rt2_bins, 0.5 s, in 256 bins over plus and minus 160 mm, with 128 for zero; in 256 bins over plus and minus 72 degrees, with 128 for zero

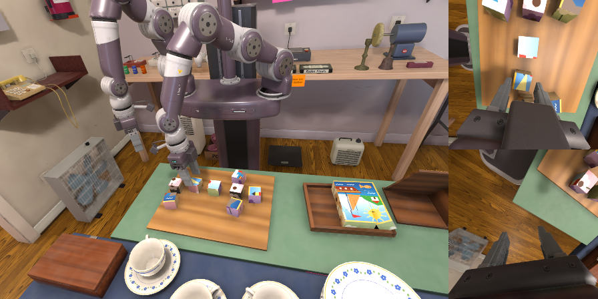R 288 -304 901, 0 0 -100, 76 64 0, 60. L 368 -70 829, 2 16 -99, 99 -12 0, 49. Base. Camera 894 202 1357, -78 -22 -59, -20 98 -9

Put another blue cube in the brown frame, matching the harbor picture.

0 128 128 128 128 128 128 93 128 130 116 128 128 128 123 128 128 128
